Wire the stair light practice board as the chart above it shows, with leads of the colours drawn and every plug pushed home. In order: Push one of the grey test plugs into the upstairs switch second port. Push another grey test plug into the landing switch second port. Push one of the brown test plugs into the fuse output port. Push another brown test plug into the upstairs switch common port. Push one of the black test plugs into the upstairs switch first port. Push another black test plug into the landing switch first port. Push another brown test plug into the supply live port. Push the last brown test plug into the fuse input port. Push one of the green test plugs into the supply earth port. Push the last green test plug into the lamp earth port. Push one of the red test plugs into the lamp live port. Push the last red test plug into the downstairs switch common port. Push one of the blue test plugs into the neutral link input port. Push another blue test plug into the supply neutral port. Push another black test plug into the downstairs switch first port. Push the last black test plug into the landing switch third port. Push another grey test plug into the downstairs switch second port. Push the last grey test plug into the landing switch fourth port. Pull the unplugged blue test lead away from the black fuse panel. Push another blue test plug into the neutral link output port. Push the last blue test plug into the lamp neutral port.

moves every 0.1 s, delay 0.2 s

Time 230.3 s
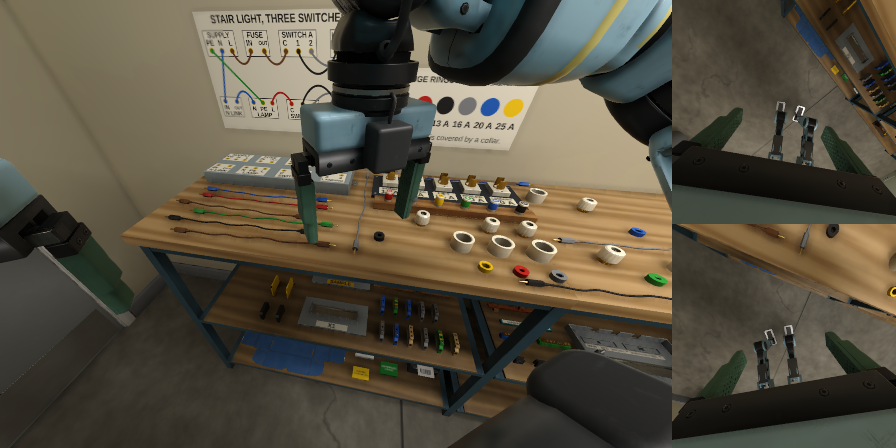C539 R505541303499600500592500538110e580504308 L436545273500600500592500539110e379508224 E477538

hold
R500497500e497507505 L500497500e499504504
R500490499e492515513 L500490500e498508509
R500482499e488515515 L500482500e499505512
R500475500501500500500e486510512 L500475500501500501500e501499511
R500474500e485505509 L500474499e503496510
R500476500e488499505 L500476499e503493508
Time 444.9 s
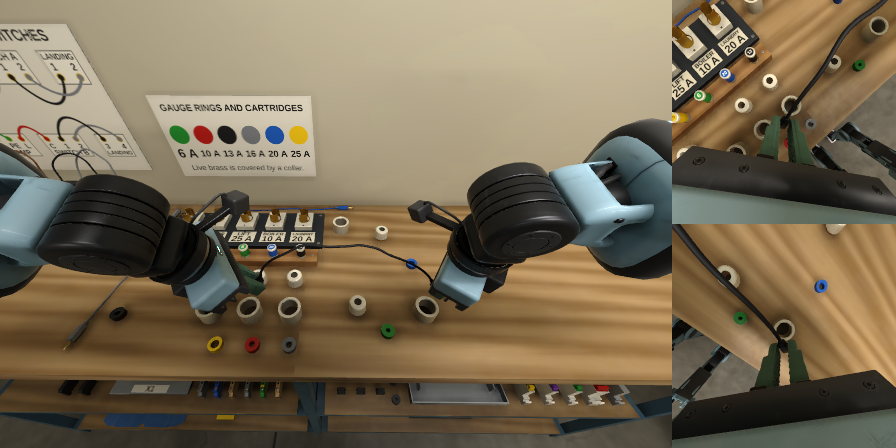C542 R542584305499596527561479577013e617518272 L465581305530589535562509422013e374518267 E500542

R494489512508509514500 L495491512504490492500e493502491
R494489511507509515500 L495491512504490493500
R494489511507508515500 L495491512504490494500
R494489511508508514500 L496491512504490494500
R494489511508508513500 L496492510504491494500
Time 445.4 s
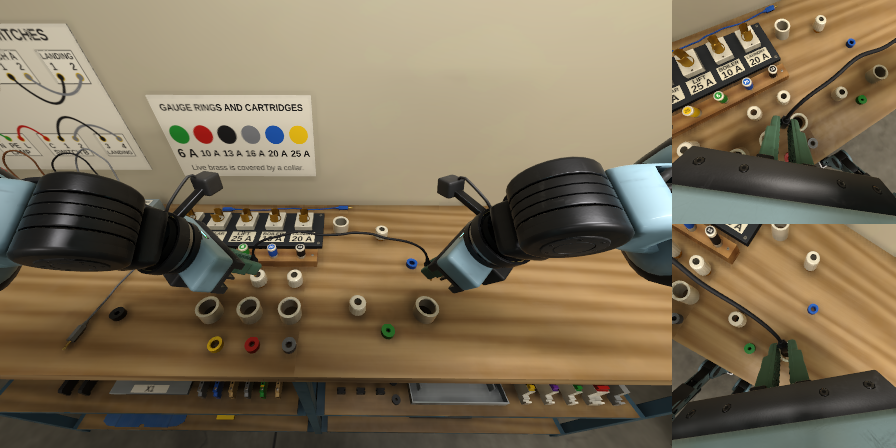C542 R539578311479589542576488563013e624522266 L463576312534581547577505436013e370520263 E500542

R495490510507507512500e506504493 L496494508503493495500
R496492509506506511500 L497495507503494496500
R498494506504505508500 L498496506502495497500
R499496504502503505500 L499497504501497498500
L499498502501498499500
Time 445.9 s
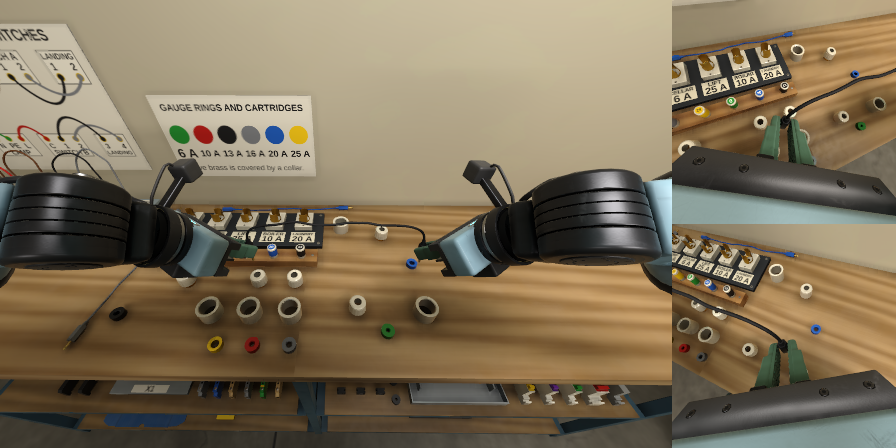C542 R536573317467576556585499552013e628525263 L461572316534575557586501448013e369522262 E500542

hold
hold
R500500500
B500501500
B500504500
B500507500
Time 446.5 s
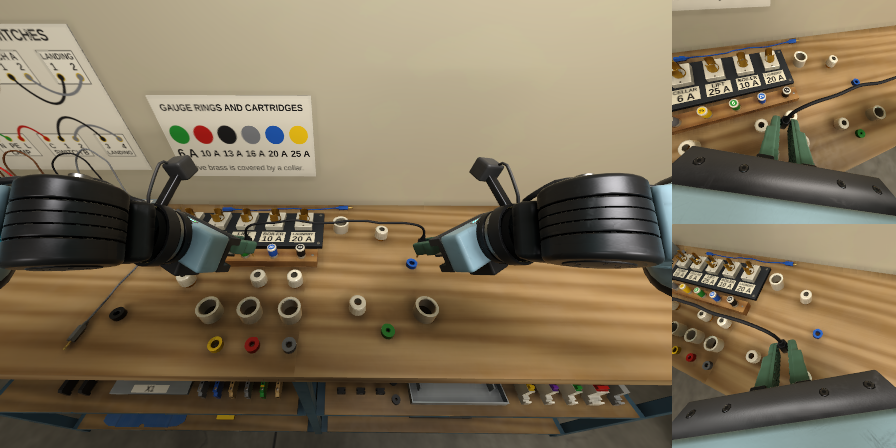C542 R536572318466575557586501550013e627526262 L460572317533574559587500450013e369522262 E500542

B500510500
B500512500
B501515500
B501517501
B501520501
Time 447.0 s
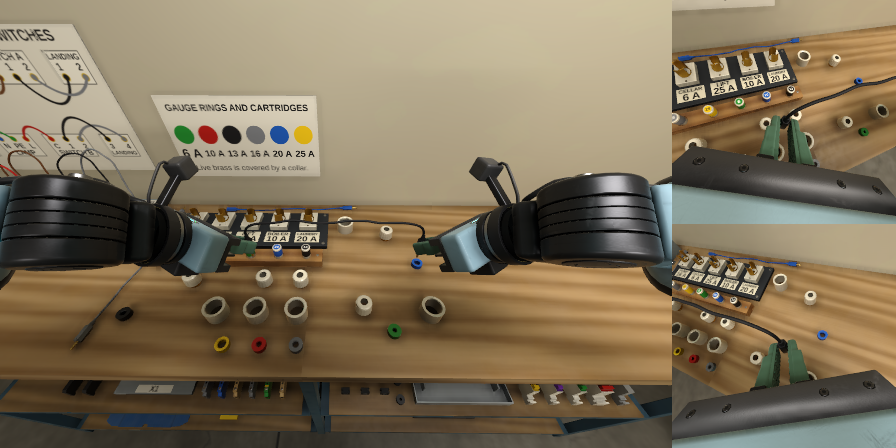C542 R536572318466575557586501550013e627526263 L460572317533574559587500450013e368522262 E500542

B500522500
B500525500
B501527501
B501529501
B501530500
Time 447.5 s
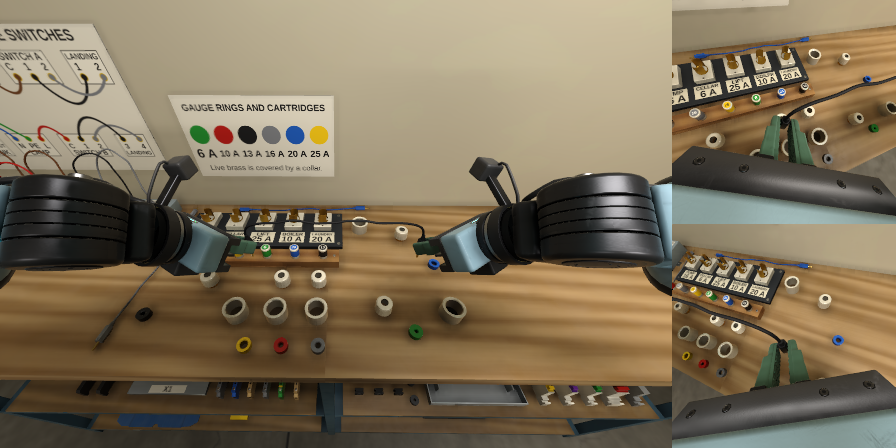C542 R536572318466575557586501550013e626526263 L460572317533574559587500450013e367522262 E500542

B501532500
B501534501
B501535501
B501536500
B501538500
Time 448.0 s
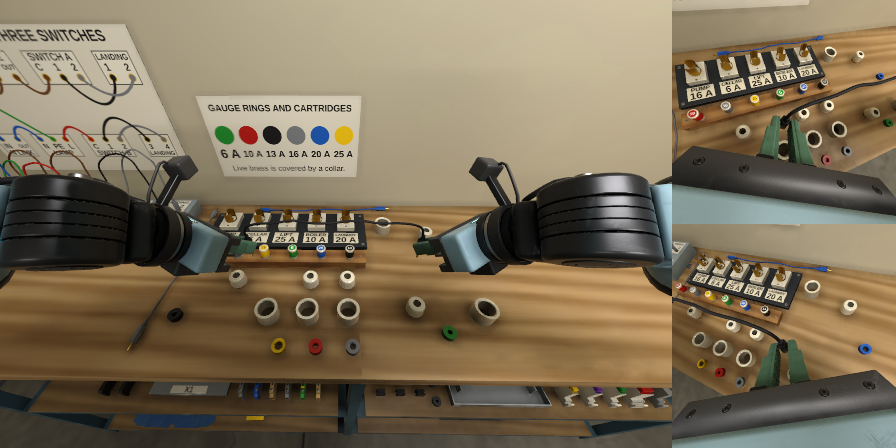C542 R536572318466575557586501550013e626526263 L460572317533574559587500450013e367522262 E500542

B501539501
B501539501
B501540501
B501540501
B501540501
